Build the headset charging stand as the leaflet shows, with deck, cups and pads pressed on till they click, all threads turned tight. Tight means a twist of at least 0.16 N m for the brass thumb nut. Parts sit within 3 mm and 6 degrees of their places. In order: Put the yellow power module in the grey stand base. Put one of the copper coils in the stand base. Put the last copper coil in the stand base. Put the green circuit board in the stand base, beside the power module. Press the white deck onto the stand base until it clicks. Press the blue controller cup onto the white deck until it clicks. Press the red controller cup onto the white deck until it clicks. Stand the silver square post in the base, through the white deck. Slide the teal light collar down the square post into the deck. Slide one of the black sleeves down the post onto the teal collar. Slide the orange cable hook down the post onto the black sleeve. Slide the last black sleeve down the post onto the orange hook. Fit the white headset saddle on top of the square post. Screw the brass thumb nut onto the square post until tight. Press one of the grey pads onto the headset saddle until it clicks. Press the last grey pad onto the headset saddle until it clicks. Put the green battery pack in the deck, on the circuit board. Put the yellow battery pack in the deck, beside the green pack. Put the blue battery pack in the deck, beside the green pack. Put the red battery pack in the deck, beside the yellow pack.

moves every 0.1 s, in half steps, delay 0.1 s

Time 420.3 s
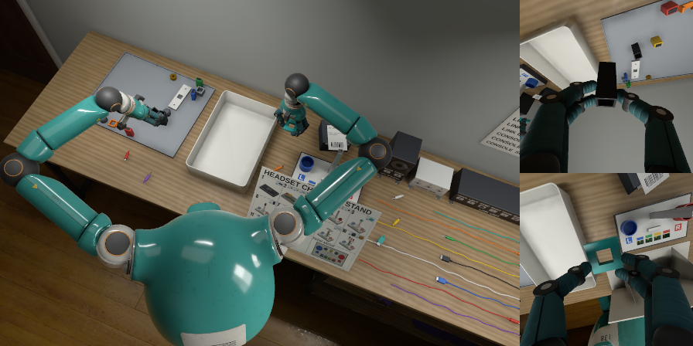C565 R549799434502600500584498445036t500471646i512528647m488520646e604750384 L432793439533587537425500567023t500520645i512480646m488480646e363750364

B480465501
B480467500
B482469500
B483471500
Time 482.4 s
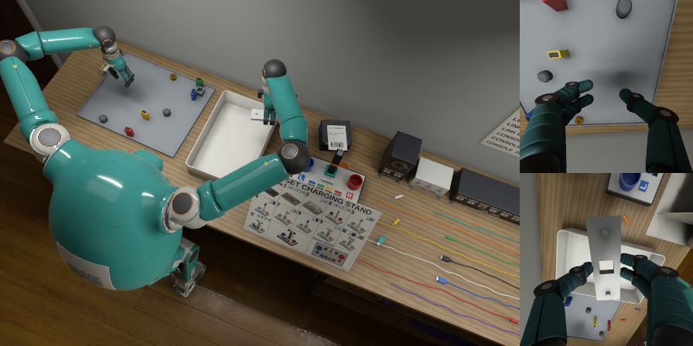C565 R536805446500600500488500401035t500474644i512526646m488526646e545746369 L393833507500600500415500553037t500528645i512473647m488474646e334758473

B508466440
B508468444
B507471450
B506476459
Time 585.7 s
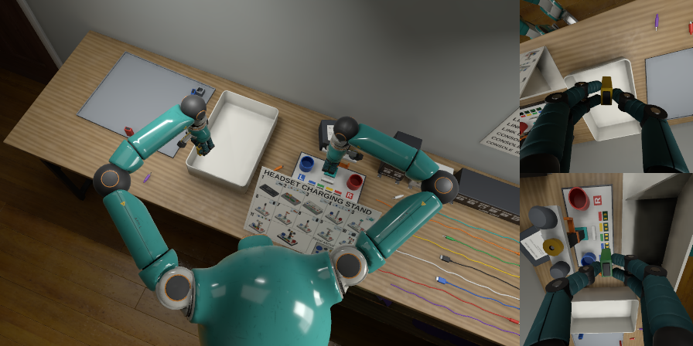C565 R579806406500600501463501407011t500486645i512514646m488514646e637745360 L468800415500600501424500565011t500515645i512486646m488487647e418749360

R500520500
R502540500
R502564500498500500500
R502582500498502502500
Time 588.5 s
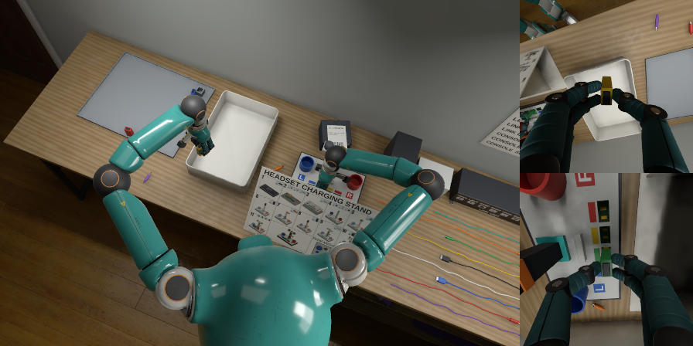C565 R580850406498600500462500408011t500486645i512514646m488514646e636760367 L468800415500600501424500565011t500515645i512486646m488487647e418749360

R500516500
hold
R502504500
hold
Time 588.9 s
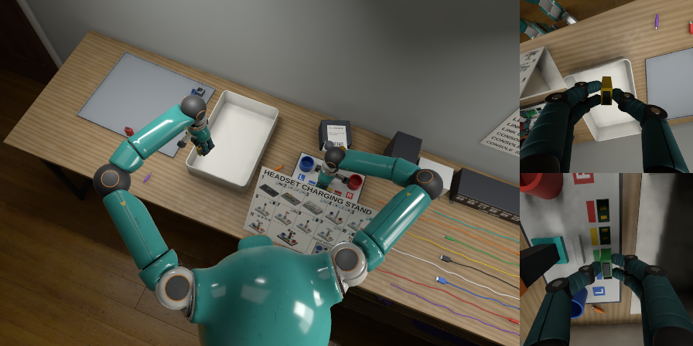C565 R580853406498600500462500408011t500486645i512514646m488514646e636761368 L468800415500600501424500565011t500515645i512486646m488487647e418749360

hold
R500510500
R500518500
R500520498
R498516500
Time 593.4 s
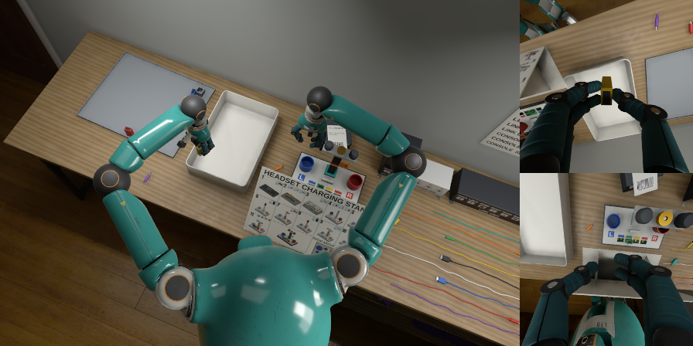C565 R557790419500600500597501477022t500480646i512519647m488519646e617743376 L468800415500600501425500566011t500515645i512486646m488487647e419749361

B500507475
B499510467
B499512460
B499515453
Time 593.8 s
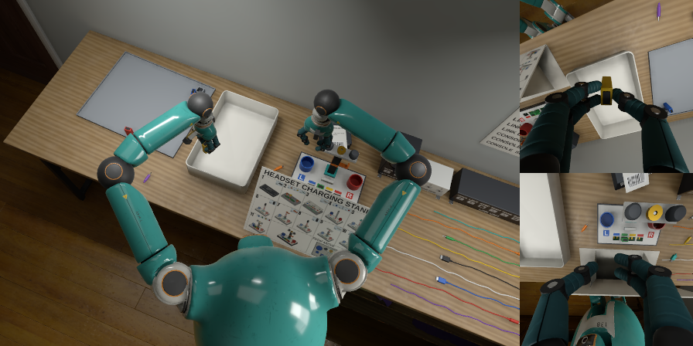C565 R564790415499600500595501469022t500480646i512519647m488519646e621743365 L475800419500600501430500572011t500515645i512486646m488487647e422749369

B499516446
B499518440
B500520434
B500522428
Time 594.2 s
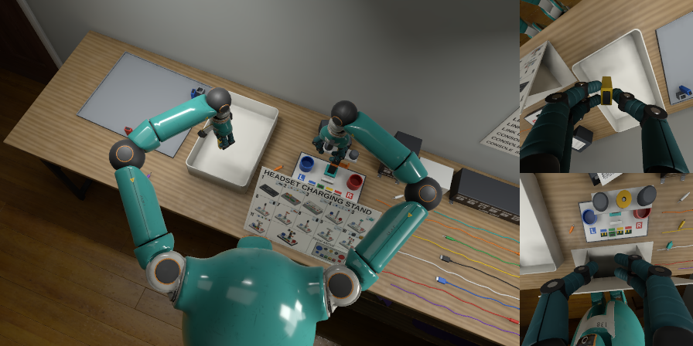C565 R577790404499600500589501454022t500480646i512519647m488519646e625743345 L490800423500600500443500582011t500515645i512486646m488487647e429749385

B500523424
B499524422
B499524419
B500524418
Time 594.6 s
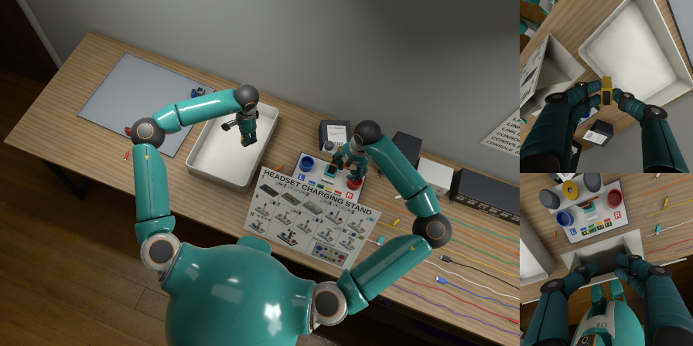C565 R591790388500600501576501435022t500480646i512519647m488519646e624743319 L510800426500600500463500593011t500515645i512486646m488487647e443749402

B500525416
B500525417
B500525417
B499524420
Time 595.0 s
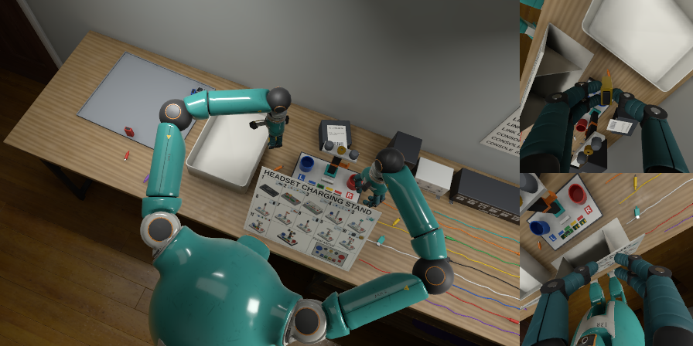C565 R602790366500600501557501418022t500480646i512519647m488519646e617743291 L534800423500600500488500599011t500515645i512486646m488487647e463749417

B499523423
B500522427
B500521431
B499519436
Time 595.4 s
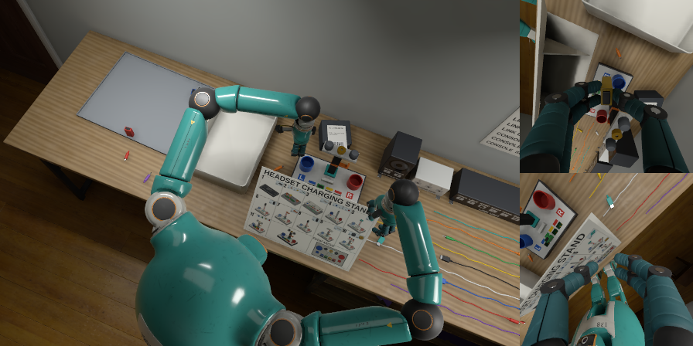C565 R607790344500600501537501407022t500480646i512519647m488519646e605743268 L553800416501600500511500599011t500515645i512486646m488487647e482749426

B499518442
B499516449
B499513456
B500511462
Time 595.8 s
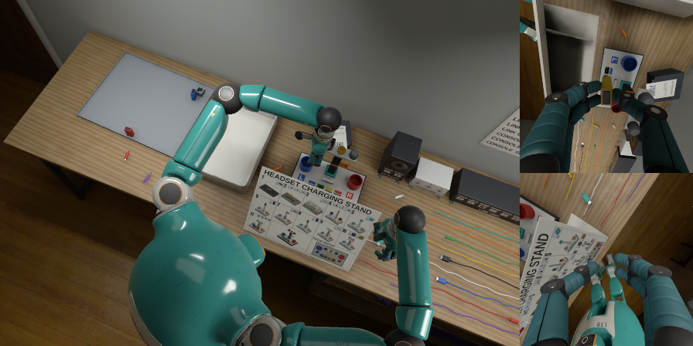C565 R607790328500600501521501402022t500480646i512519647m488519646e593743254 L566800407501600500527500596011t500515645i512486646m488487647e497749429

B500509470
B500507478
B499504487
hold
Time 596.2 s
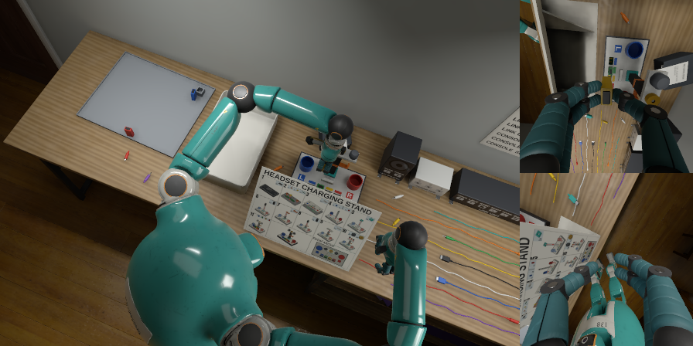C565 R607790320500600501512501401022t500480646i512519647m488519646e587743249 L572800403501600500535500594011t500515645i512486646m488487647e504749430

hold
hold
hold
hold
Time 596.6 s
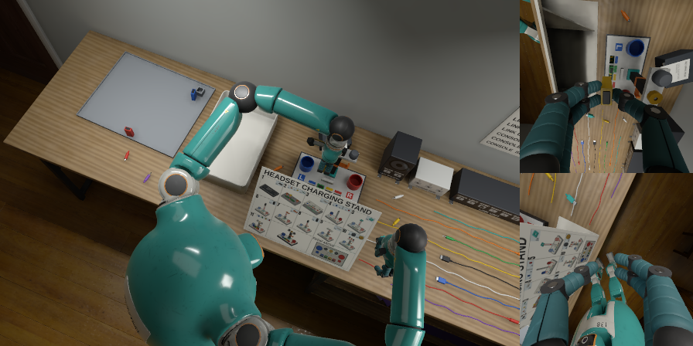C565 R607790319500600501512501401022t500480646i512519647m488519646e587743249 L573800402501600500536500593011t500515645i512486646m488487647e504749430

hold
hold
L503504499
L509522500
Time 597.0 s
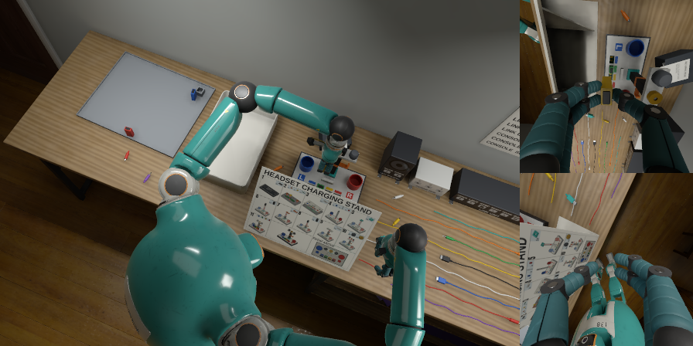C565 R607790320500600501512501401022t500480646i512519647m488519646e587743249 L573800402501600500536500593011t500515645i512486646m488487647e504749430

L516548500500502500500
L527576501
L537596499499504502500
L541610499499504502500
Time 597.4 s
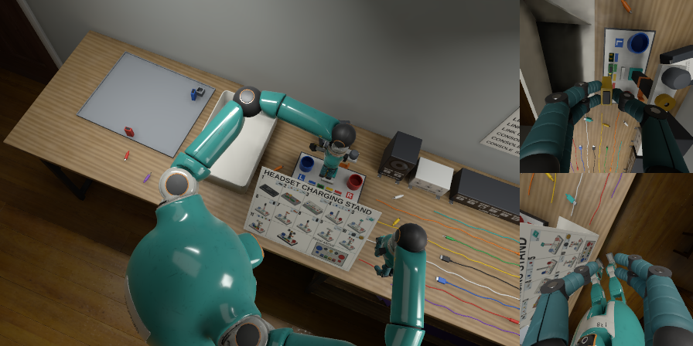C565 R606790320500600500512500401022t500480646i512519647m488519646e587743249 L578815402500600500537501593011t500515645i512486646m488487647e509756428

L542614498500504500500
L539612499500504500500
L535606498
L522586501500502500500
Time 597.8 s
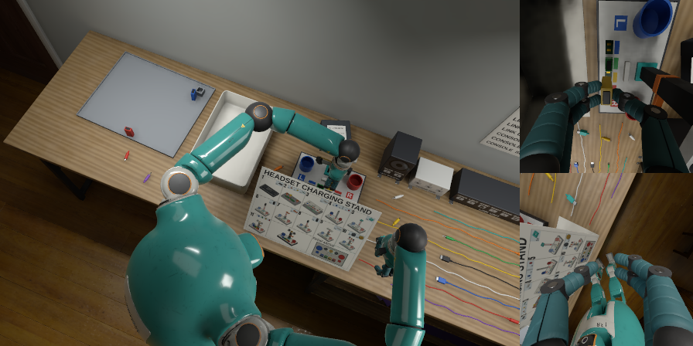C565 R607790320500600500512500401022t500480646i512519647m488519646e587743249 L587839402499600499539501592011t500515645i512486646m488487647e517770423

L509562500
L502532501
hold
L500500500
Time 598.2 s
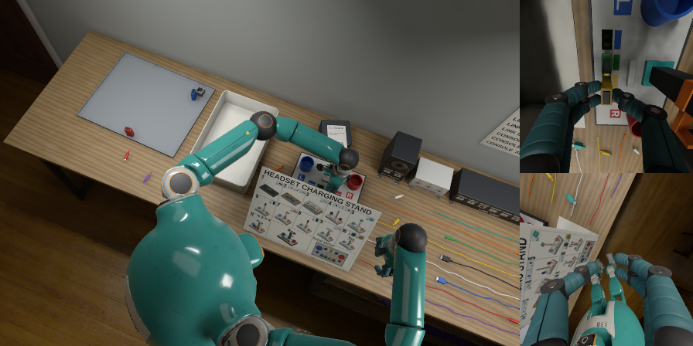C565 R606790320500600501512501401022t500480646i512519647m488519646e587742249 L588848402499600499540501592011t500515645i512486646m488487647e519775422

hold
L500502500
L500506500
L498512499
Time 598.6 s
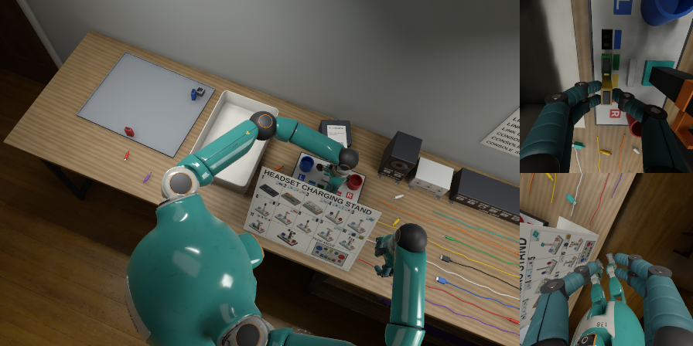C565 R607790320500600501512501401022t500480646i512519647m488519646e587743249 L588848402499600499540501592011t500515645i512486646m488487647e519775422

L497510501
hold
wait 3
L501500498
L501502498
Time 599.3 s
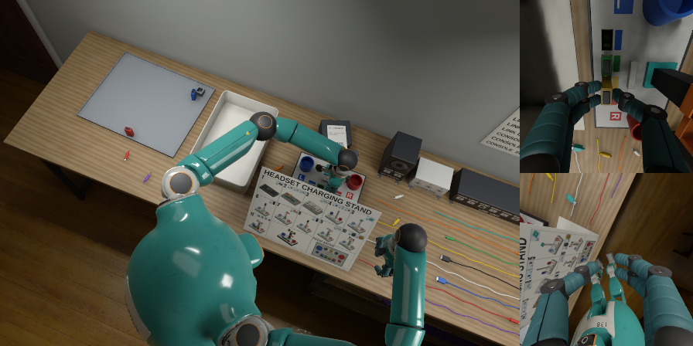C565 R607790320500600501512501401022t500480646i512519647m488519646e587743249 L588850402499600499540501592011t500515645i512486646m488487647e519776422

L500510500
L500516500
L500512500
hold
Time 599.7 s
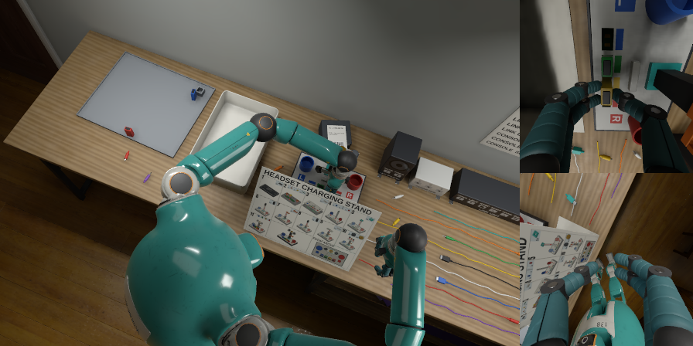C565 R607790320500600500512500401022t500480646i512519647m488519646e587743249 L588852402499600499540501592011t500515645i512486646m488487647e519777422

hold
hold
L500508500
L500518500
L500520500
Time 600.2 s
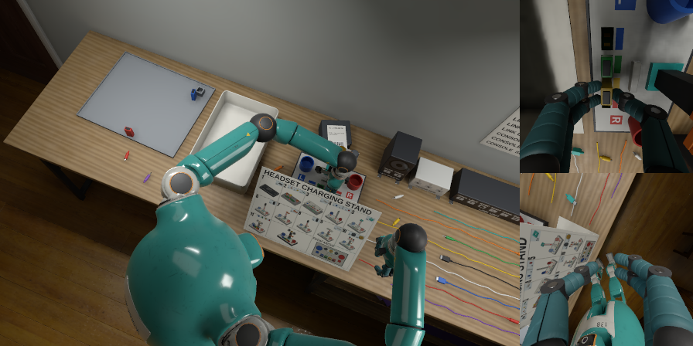C565 R607790320500600501512501401022t500480646i512519647m488519646e587743249 L588854402499600499540501592011t500515645i512486646m488487647e519779421

L499514502
L500508500
hold
hold
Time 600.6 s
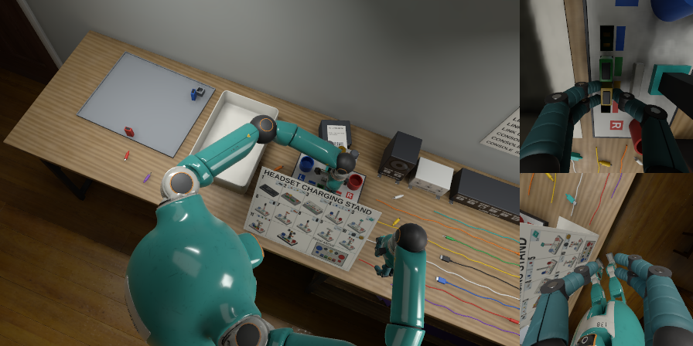C565 R607790320500600501512501401022t500480646i512519647m488519646e587743249 L588856403499600499540501592011t500515645i512486646m488487647e519780421

Lt500487495m500509497
Lt500491496i500507497m500507497
Lt500497499i500503499m500503499
Lt500501500i500499500m500499500
Lt500502500i500498500m500498500
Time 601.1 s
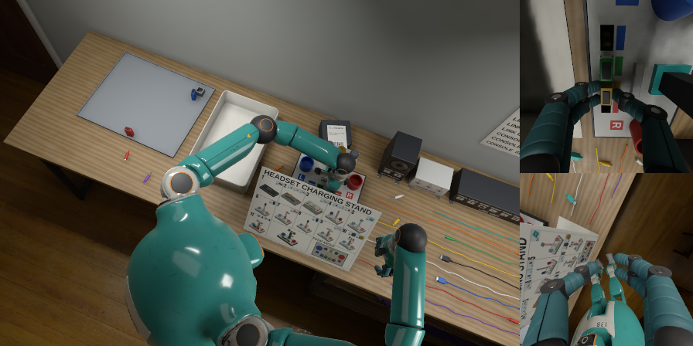C565 R607790320500600501512501401022t500480646i512519647m488519646e587743249 L588856402499600499540501592012t500515646i512486646m488486647e519780421

Lt500503500i500497500m500497500
Lt500504500i500496500m500496500
Li500497500m500496500
Li500499500
